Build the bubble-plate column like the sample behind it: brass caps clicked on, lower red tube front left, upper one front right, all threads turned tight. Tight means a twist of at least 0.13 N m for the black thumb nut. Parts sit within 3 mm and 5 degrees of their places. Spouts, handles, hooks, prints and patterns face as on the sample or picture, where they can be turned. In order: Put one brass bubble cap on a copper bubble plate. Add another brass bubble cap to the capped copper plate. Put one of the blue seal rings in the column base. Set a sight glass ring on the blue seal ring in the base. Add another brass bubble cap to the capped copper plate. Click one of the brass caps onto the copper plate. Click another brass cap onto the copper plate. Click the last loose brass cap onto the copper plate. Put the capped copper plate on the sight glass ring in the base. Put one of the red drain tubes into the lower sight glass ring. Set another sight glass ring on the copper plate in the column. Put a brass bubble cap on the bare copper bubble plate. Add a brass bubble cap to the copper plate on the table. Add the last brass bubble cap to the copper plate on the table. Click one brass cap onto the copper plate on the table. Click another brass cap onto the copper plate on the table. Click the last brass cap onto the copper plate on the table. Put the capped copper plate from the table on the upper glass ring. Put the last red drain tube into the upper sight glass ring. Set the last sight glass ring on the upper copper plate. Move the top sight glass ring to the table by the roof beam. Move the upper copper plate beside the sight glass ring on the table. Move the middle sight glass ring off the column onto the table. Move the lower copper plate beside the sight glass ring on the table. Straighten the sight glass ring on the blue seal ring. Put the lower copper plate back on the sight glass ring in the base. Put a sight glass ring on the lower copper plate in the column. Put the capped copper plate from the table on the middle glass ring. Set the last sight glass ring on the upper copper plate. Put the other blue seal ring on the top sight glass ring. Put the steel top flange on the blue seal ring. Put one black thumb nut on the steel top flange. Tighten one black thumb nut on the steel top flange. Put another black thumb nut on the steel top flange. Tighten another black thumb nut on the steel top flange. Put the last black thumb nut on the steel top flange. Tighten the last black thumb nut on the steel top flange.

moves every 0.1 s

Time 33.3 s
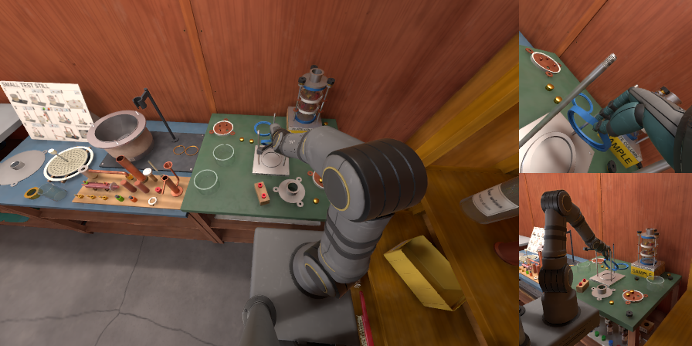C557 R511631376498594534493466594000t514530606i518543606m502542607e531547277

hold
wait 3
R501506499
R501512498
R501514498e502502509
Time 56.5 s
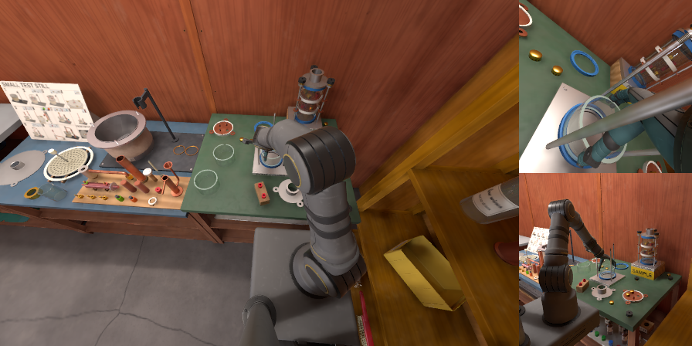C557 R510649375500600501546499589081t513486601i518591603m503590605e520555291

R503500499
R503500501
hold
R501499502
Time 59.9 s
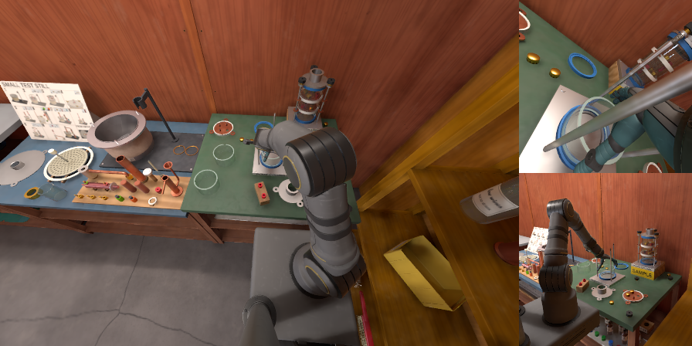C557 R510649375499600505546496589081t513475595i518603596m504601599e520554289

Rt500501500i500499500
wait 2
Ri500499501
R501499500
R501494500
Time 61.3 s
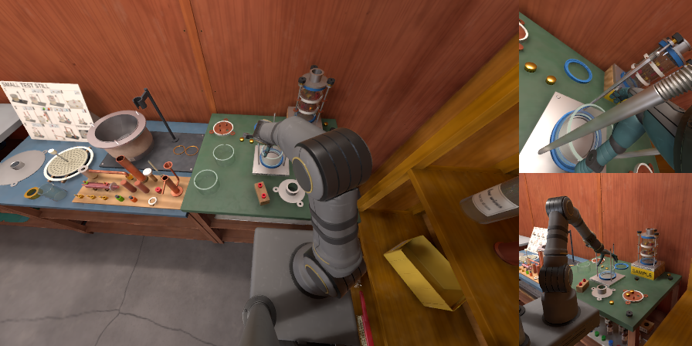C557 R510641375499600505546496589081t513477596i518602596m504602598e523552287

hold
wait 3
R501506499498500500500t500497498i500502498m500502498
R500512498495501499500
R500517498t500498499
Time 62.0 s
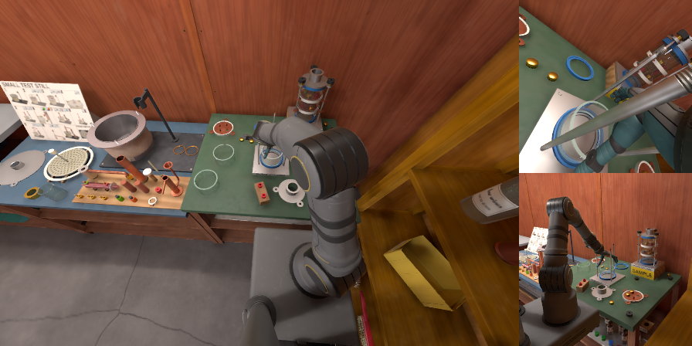C557 R510643375499600503546498589081t513474594i518603595m504604596e523552288

R500517499
R501516500
R501514500
hold
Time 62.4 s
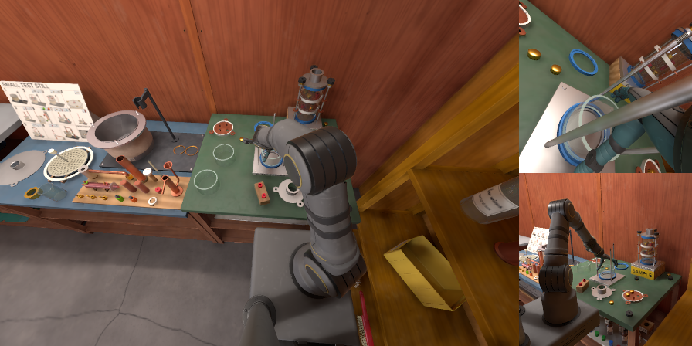C557 R510649374500600500547500589081t513474594i518604594m504604596e521554290

R501504500
hold
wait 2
Rt500503502i500498502m500498502
Rt500505503i500496503m500496503
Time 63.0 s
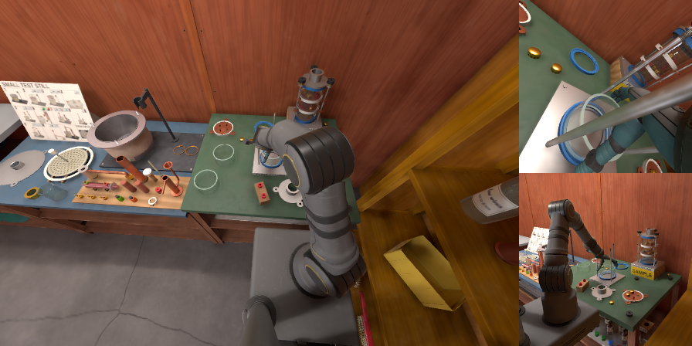C557 R510650374500600500547500588081t512475595i518603595m504604597e520555291

Ri500495503m500495503
Rt500503502i500494503m500495503
Ri500496503m500495503
Rt500502501m500496503
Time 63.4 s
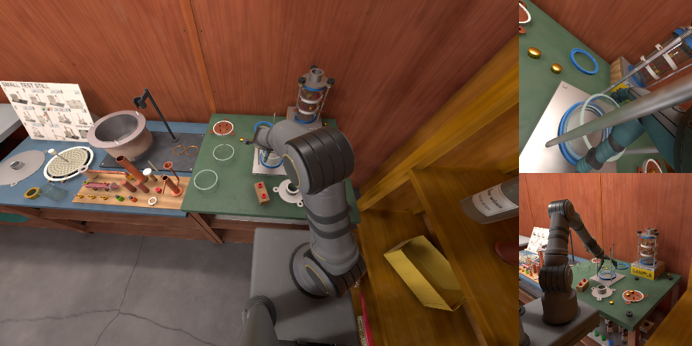C557 R510650374500600500547500588081t513479598i518598599m504597600e520555291

Rt500502501i500497502m500496503
Rt500503502i500495503m500496503
Rt500503502i500495503m500495503
Rt500503502i500495503m500495503
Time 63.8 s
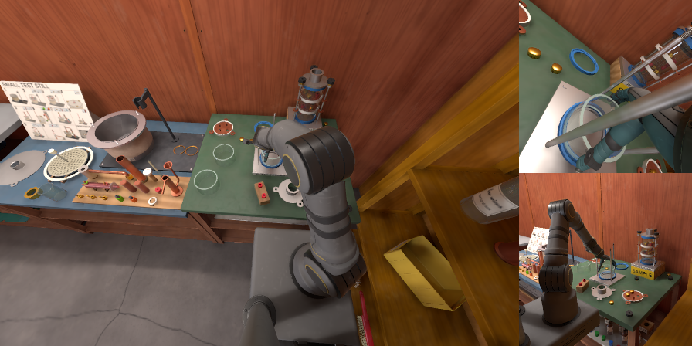C557 R510650374500600500547500588081t512482600i518594602m504592604e520555291

Rt500503502i500501500m500495502
Rt500499499i500501499m500494501
Rt501504501i500494502m500499500
Rt501509503i500490504m500498500
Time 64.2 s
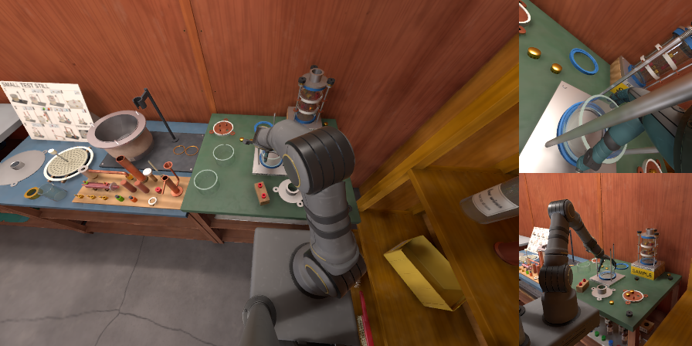C557 R510650374500600500547500588081t513483600i518593602m504591605e520555291

Rt501513504i500490504m500496500
Rt500511503i499491503
Rt499510503m500495501
Rt498508502i499490503
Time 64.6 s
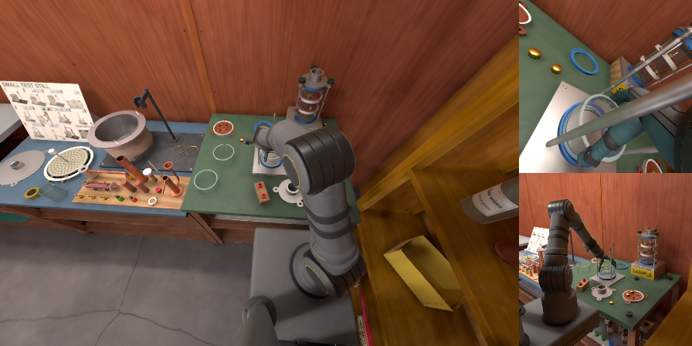C557 R510650374500600501547500589081t513486601i518593602m504591605e520555291

Rm500494501
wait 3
R501497501
R501493501
R501491501
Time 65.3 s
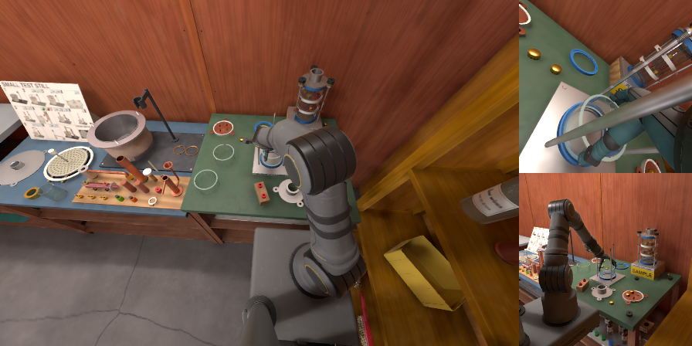C557 R510649374500600500547500588081t513487601i518593602m503591605e521554290

R501491500
hold
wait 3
Rt498506501m501493501
hold
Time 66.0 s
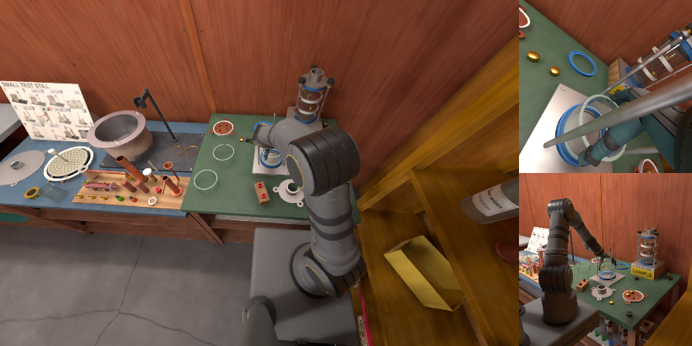C557 R510647374500600500547500588081t513487601i518593602m503591605e521554289

hold
R501501501501500500500
R501504501
R501506501
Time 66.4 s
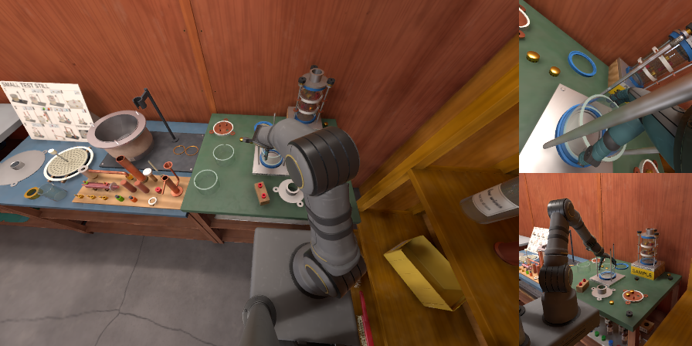C557 R511648374500600501547499589081t512487601i518593602m504591605e521554290

R501506500501500501500
R501503501
R501501502
R499500501
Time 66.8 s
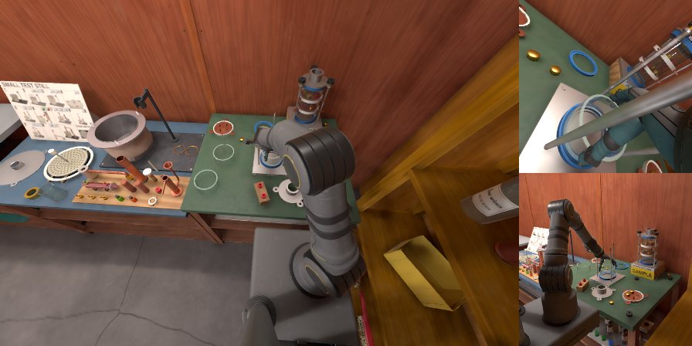C557 R511649375499600502547499589081t512487601i518593602m504591605e520554290

R499500499
R500499497
R502499497
R503499499
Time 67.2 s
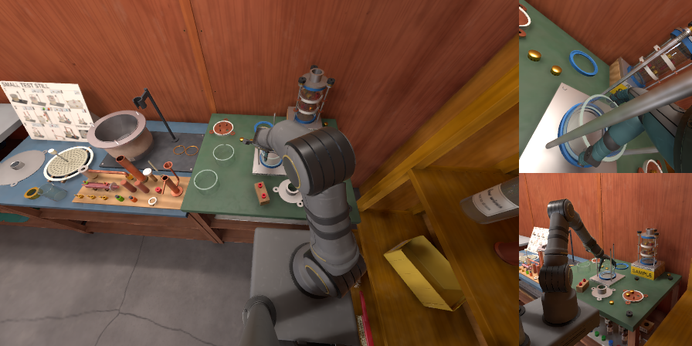C557 R510649374499600502547498588081t512487601i518593602m504591605e520554290

R503499501
R502499502
R500499502
hold
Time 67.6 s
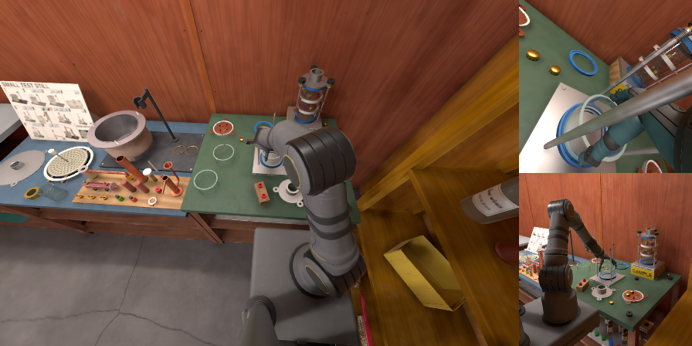C557 R511649374499600502547499589081t512487601i518593602m504591605e520554290

R499500500
hold
R501499499
hold
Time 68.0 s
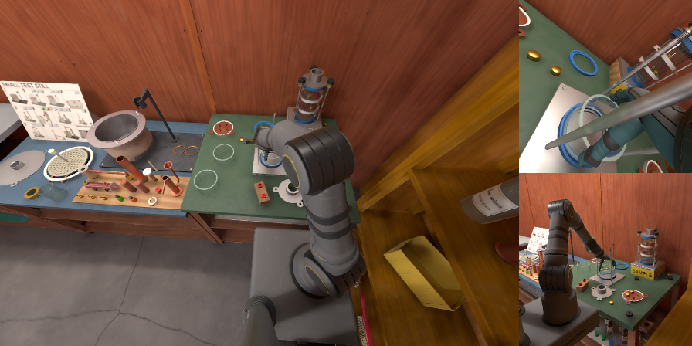C557 R510649374499600502547498588081t512487601i518593602m504591605e520554290

R501497500t498505501i499490503m501492501
R501496500
R501495500
R501496500
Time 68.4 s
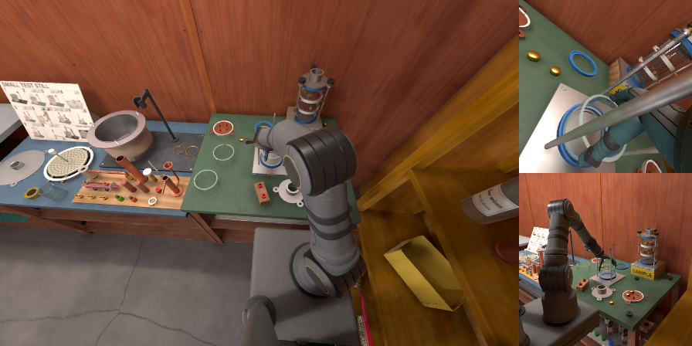C557 R510649374499600502547499589081t512486601i518592603m504591605e521554290

hold
hold
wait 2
R501500501500500499500
R501502501
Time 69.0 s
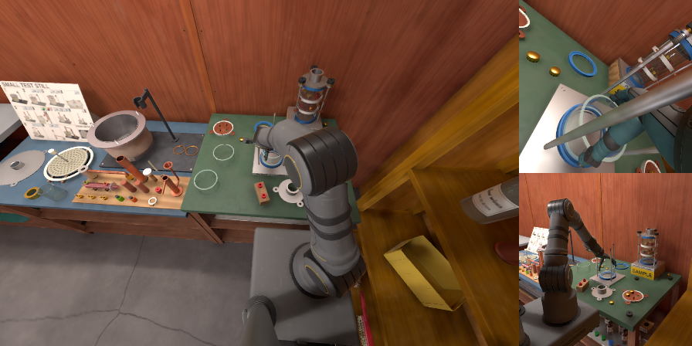C557 R510648374500600502547498589081t512486601i518592603m504591605e521554290

R501503501501500499500
hold
R501501500
hold
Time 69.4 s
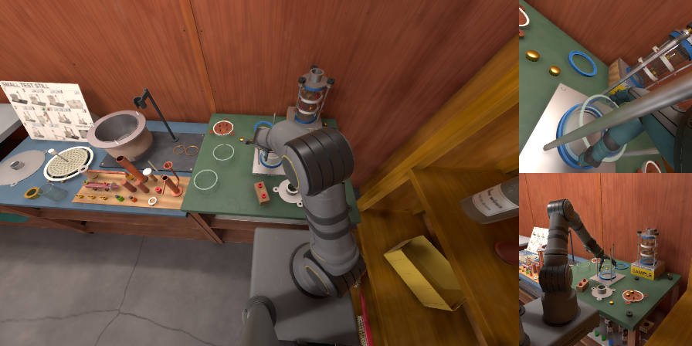C557 R511649375500600503547497588081t512486601i518592603m504591605e520555290

hold
hold
Rt499504501i499494502m501494501
Rt500501500i500498501m500498500
Rt500499500i500501500m500501500
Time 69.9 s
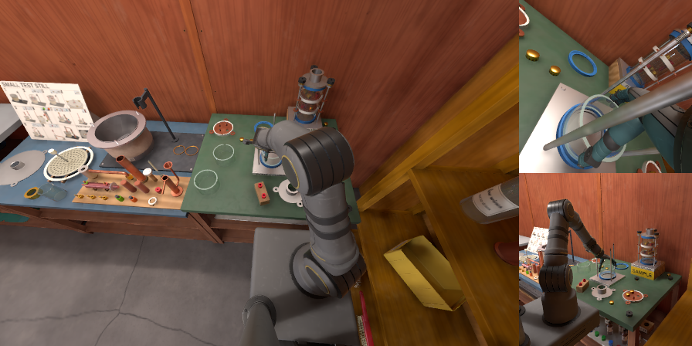C557 R511649375500600503547497588081t512486601i518593602m504591605e520555290

Rt500499499i500501499m500502499
Rt500498499i500501499m500502499
Rt499498498i500502498m500502498
R501500500t500495497i500506496m500507495
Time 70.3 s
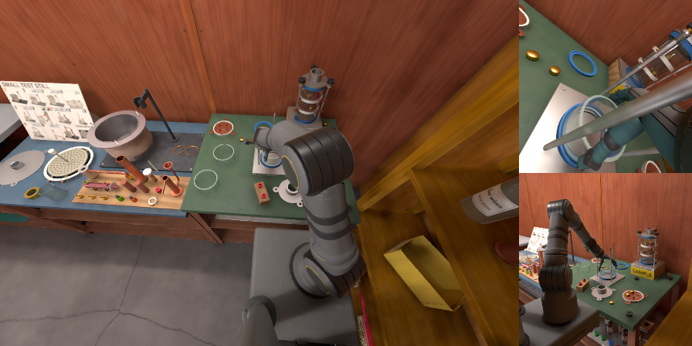C557 R511649375500600503547497588081t512483599i518595601m504594603e520555290

Rt500492496i500507496m500509494
Rt499495497i499506496
Rt501497498
R501499500
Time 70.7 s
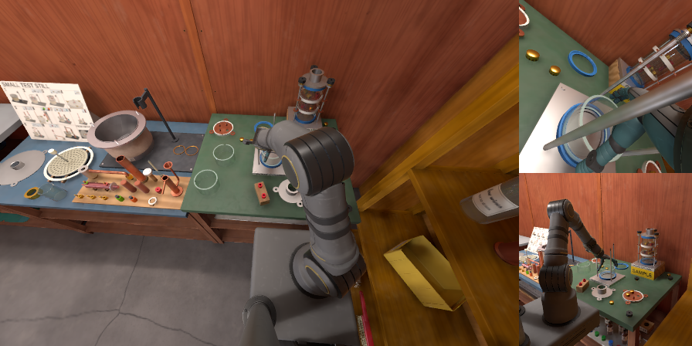C557 R511649375500600503547497588081t512477596i518601597m504602598e520555290

R501494500
R501489500
R500484500
R500482500
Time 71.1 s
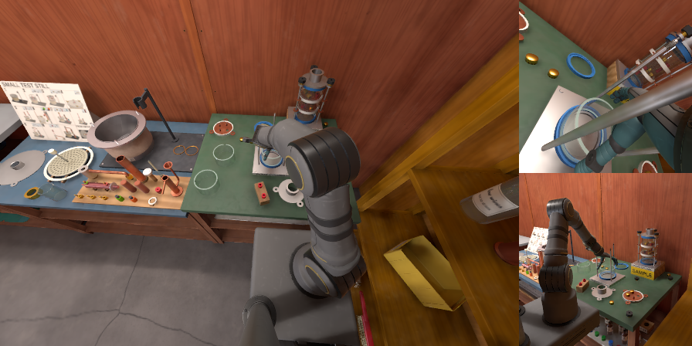C557 R511646375500600503547497588081t513477596i518602596m504602598e521553289

R501485500
R501488500
hold
hold
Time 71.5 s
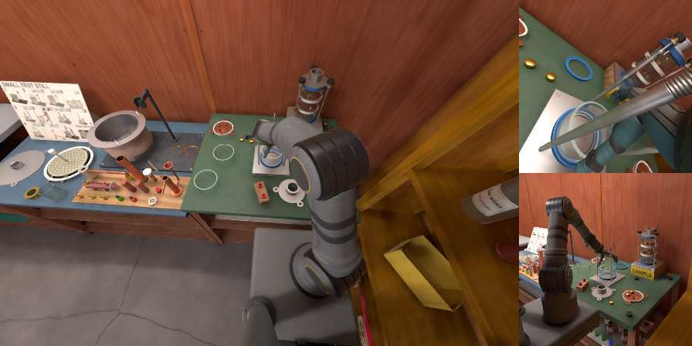C557 R511642374500600503547497588081t513477596i518602596m504602598e523552287

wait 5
Ri500499501m500499500
Rt500503502i499496503m499486503
Rt500507505i497492506m500454495
Rt499511506i496489506m501441477
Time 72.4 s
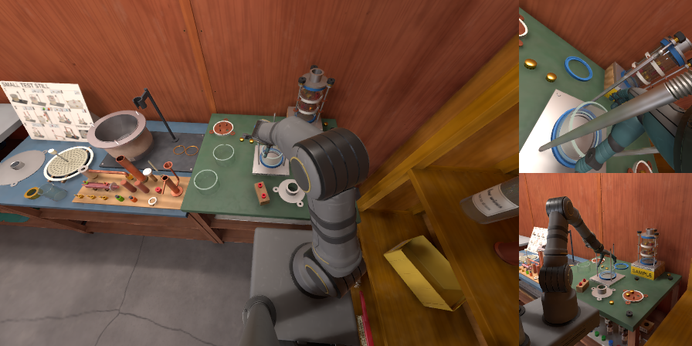C557 R511642374500600503547497588081t513481599i516598600m503572599e523552287

Rt501510506i496490505m502452466
Rt502507504
Rt501503502
Rt499501501m500498494
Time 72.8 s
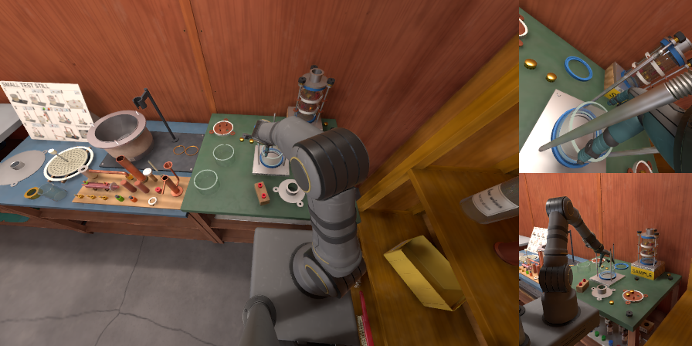C557 R511642375500600503547497588062t514489603i513590604m505537567e523552287

Rm500499495
R501494501t499506501i500495501
R501485501t500512502i500489502
R506473503501502502500t500513501i500489501
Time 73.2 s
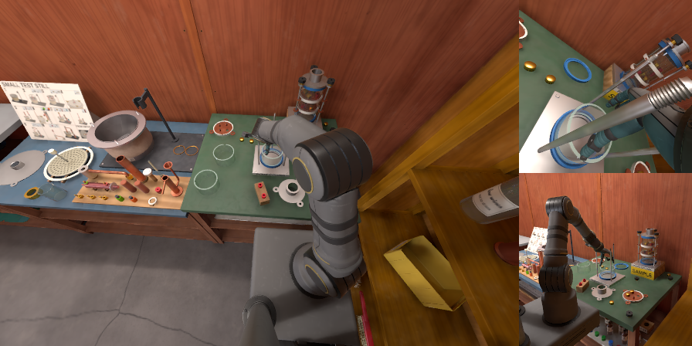C557 R511640375500600503546497589054t513493604i513584605m505536563e523552286

R513463507502505505500t500510501i500488500
R527461513504508508500t500507499i500496500
R541466520506511511500t500505499i500495500
R554477524508513512500t500499500i500495500
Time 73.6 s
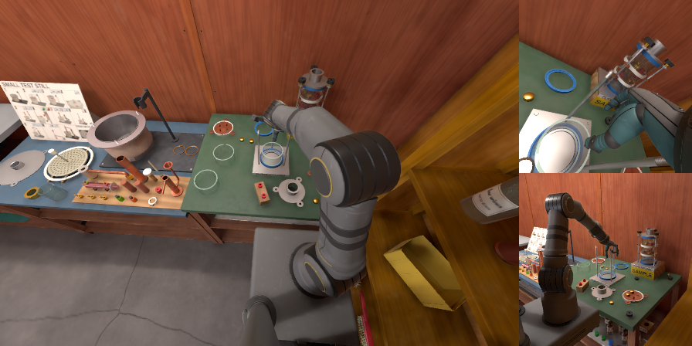C557 R520626380491599509556498583036t513506605i513573605m505536562e529549283

R561488527509513513500t500503500i501490500m500500498
R564497528509511512500t500502500i500499500m500501500
R565503529509509511500t500504500i500498500m500501500
R564507529509508511500t500501500i500504500m500500501
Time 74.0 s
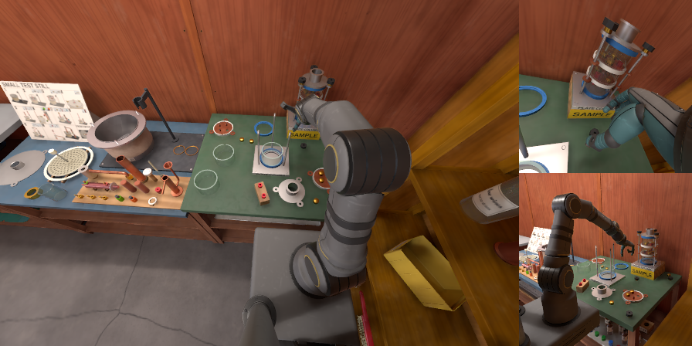C557 R539625389479596519565499576033t513507605i513568605m505537562e534550286

R563510529509507510500i500503500
R562513530509506510500
R560516531509505509500
R558519533510504509500
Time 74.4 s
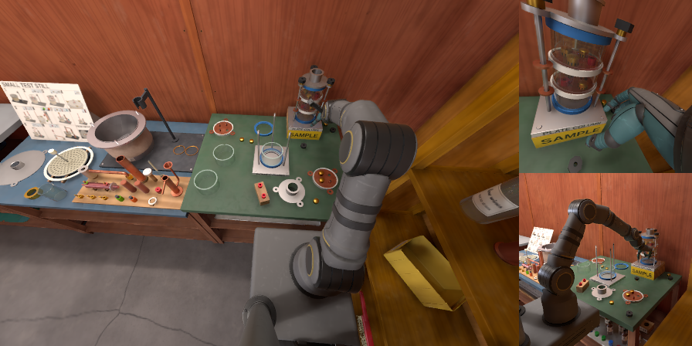C557 R563630402469589533572500570034t513508605i513571605m505537562e544555296

R556521535510504508500
R554524536509504508500
R552526538509503508500
R547530538509503508500
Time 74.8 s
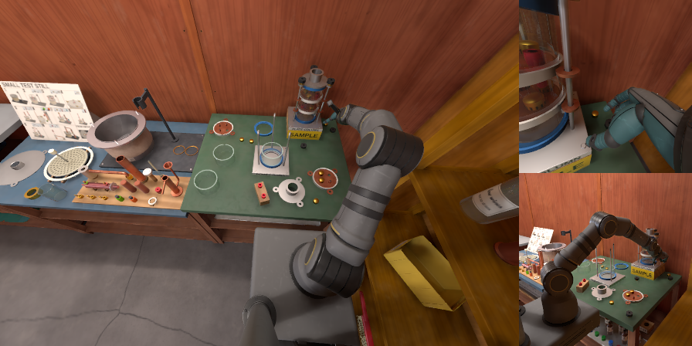C557 R581638415462582543575500566034t513508605i513571605m505537562e561567305

R543532538509503508500
R534534535509503507500
R526534529508502506500
R516530520506502505500
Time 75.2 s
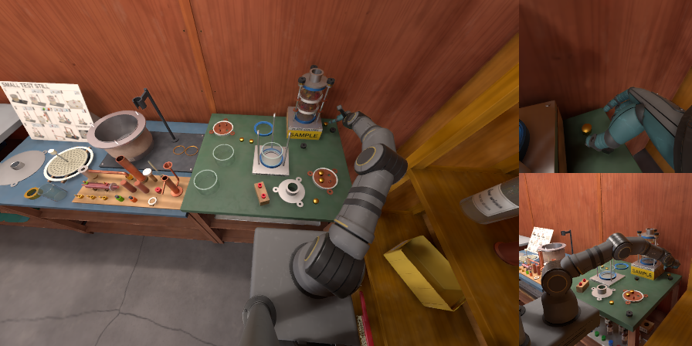C557 R594649427457573552577500564034t513508605i513571605m505537562e573589312

R508524511504502503500
R502516505502501502500
hold
hold
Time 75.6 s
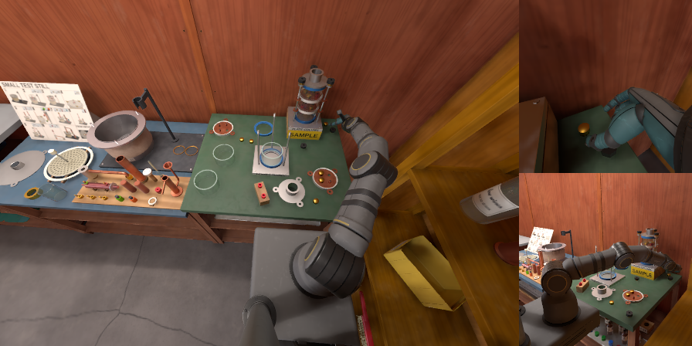C557 R595655429456571555578500563034t513508605i513571605m505537562e574598314

R499500501
hold
hold
hold
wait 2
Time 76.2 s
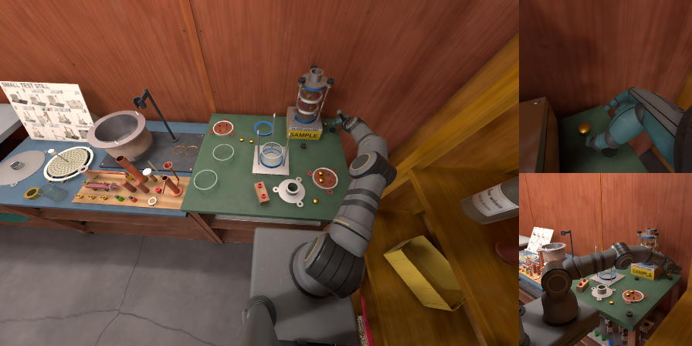C557 R595655429456571555578500563034t513508605i513571605m505537562e574599314

R495506505t500501500i500498500
R490514510501500500500t500503500i500495500
R486520514
R487520515i500495500
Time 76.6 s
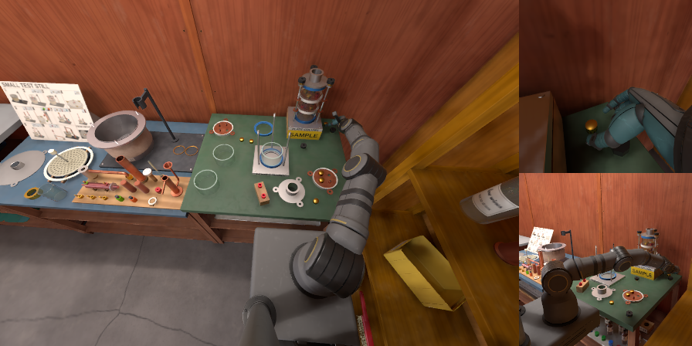C557 R592659432456571555578500563030t513510605i513567605m505537562e571603317

R490516513t500503500i500495500
R492513510i500495500
R496507506t500504500i500495500
Rt500504500i500495500
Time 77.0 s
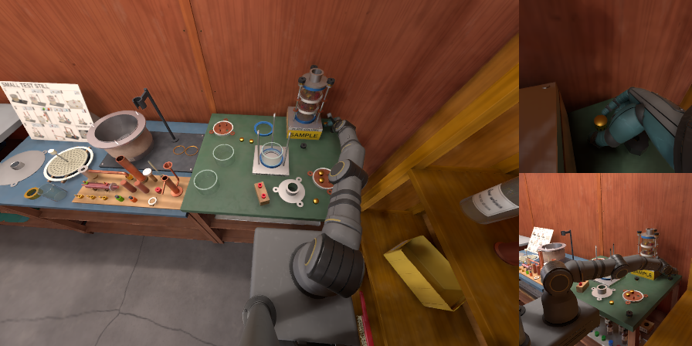C557 R589664436456571555578500563024t513512605i513562606m505537562e566614320

R500500501t500505500i500494500
Rt500505500i500494500
Rt500506500i500494500
Rt500506500i500494500
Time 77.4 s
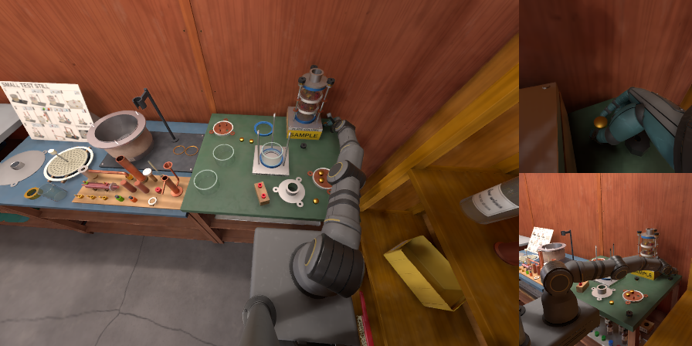C557 R589664436456571555578500563014t513519605i513555606m505537562e565616320

Rt499506500i500494500
Rt499506500i500494500
Rt500504499i500496499
Rt501508497i501493497m500500499
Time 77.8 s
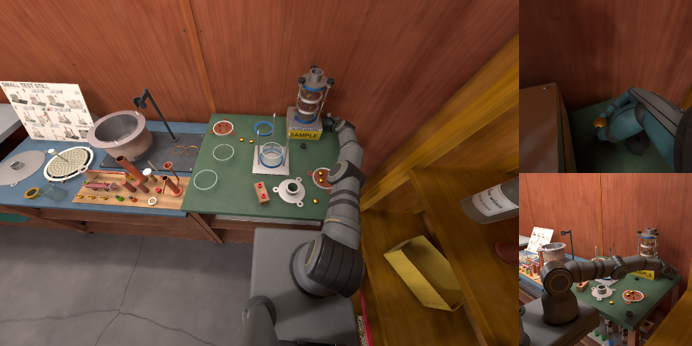C557 R589664436456571555578500563011t513521605i513552606m505537562e565616320

Rt501511497i502489496m500500497
Rt501511497
Rm500500497
Rt501511497m500500497
hold
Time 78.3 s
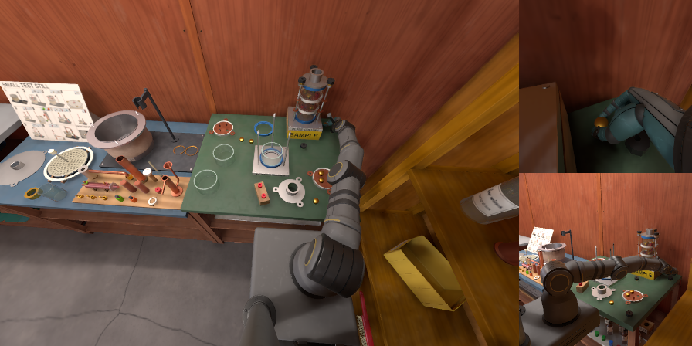C557 R589664436456571555578500563009t513522604i513551605m505537559e565616320

hold
Rm500500497
hold
hold
R500491499t501510498m500500498
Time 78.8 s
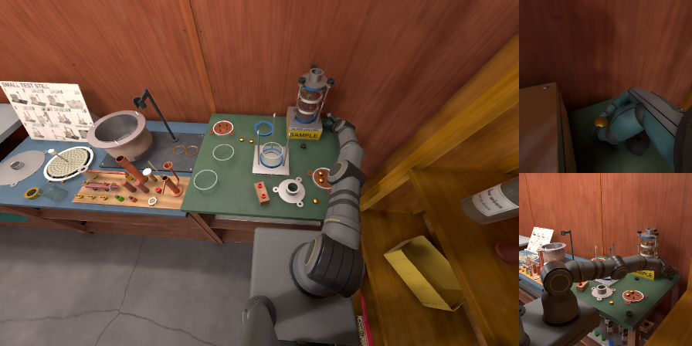C557 R589664436456571555578500563009t513523604i513551605m505537555e565616320

R500483497500499500500
R501476488500495500500
R500476476500489500500
R498479460500485501500
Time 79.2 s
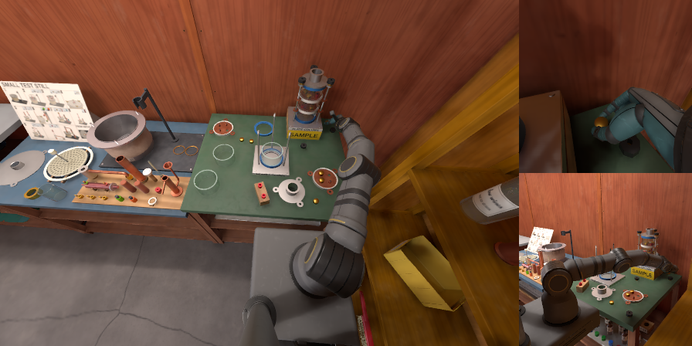C557 R589658432453571553575500567009t513523605i513551605m505537554e572604317

R496484448500483501500
R494489439500483500500
R494492436500484500500
R493494435500486500500
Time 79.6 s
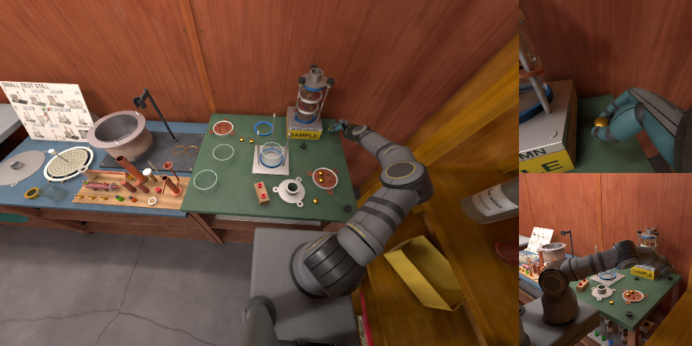C557 R587653413444571543561499580009t513523605i513551605m505537554e588591299

R493496435500488501500
R492498435499489501500
R492499436499490501500
R491500436499491500500
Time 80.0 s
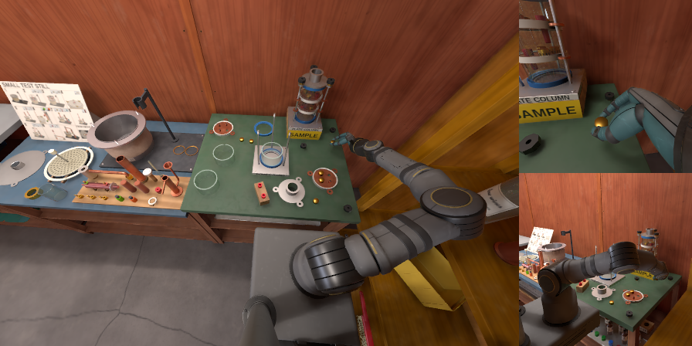C557 R584652390439571535550500587009t513523605i513551605m505537554e597586279

R490501436500492501500
R489502436500493501500
R488503436500493501500
R487504439500494501500e498503443
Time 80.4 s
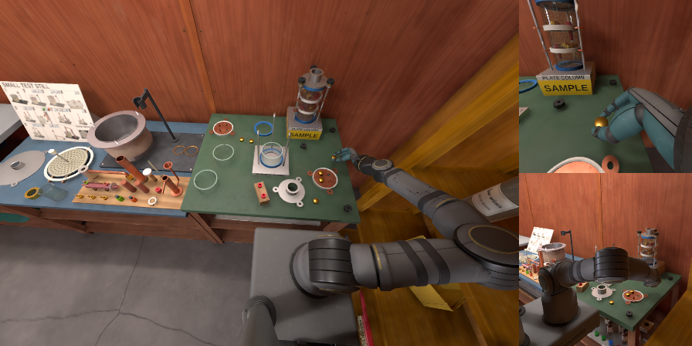C557 R580653367436571530542500591009t513523605i513551605m505537554e600585259

R486505442500494501500e495505446
R487505451500495501500e493506454
R489506460499495500500e493506463
R492507473499496500500e495506476
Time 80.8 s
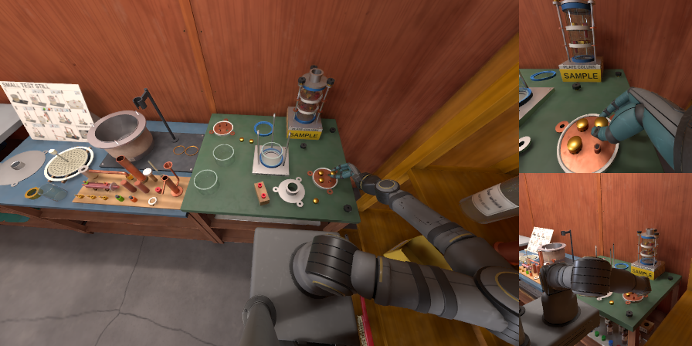C557 R576655348434571526537499593009t513523605i513551605m505537554e598587242

R495507483499496500500
R497505492
hold
hold
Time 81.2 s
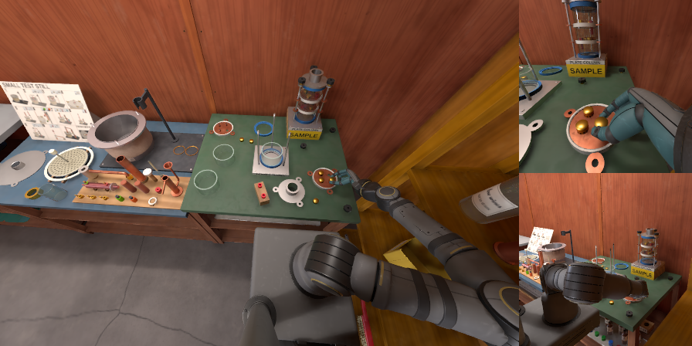C557 R574657343433571524533500594009t513523605i513551605m505537554e597588238

hold
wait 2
Rt502510498m500501499
hold
hold
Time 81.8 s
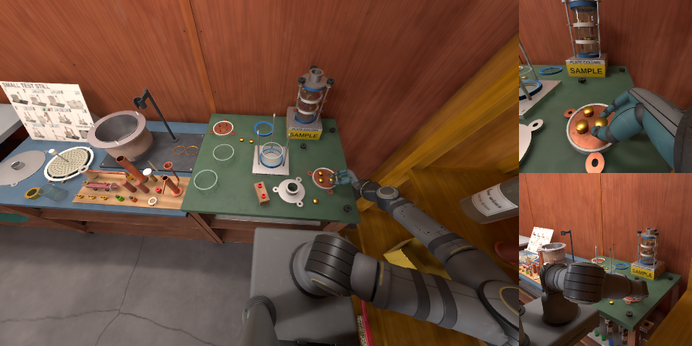C557 R574657344433571523533500594009t514522605i513551605m505538553e597588238

R500505503
R501510504
R500514504
R500513502
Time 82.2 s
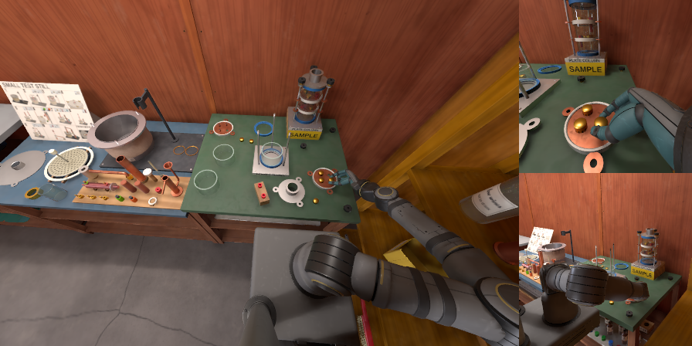C557 R575659344433571523533500594010t514523605i513551605m505538553e599590240

hold
R500504500
hold
hold
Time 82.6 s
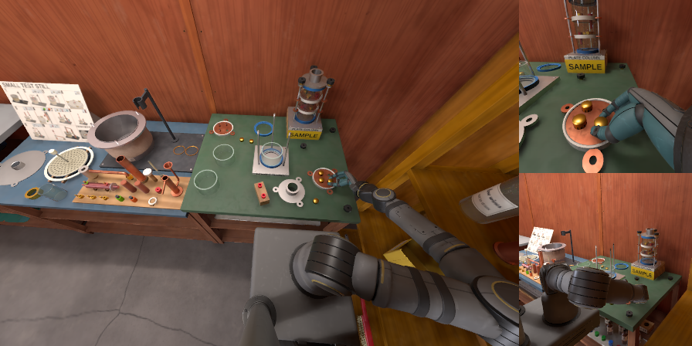C557 R575662344433571524533500594009t514523605i513551605m505538553e599592240

R500500501
Rt500508498i501492498
Rt500503499i500497499
Rt500499500i500501500
